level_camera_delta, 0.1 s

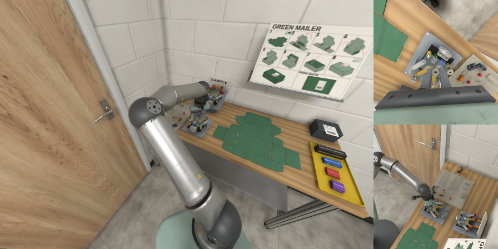R 71 527 609, -3 99 14, -98 0 -19, 19. Base. Head -21 44. Camera 627, 0 69 72, 100 0 0

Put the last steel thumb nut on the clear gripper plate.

R520505481499500499482 E501500
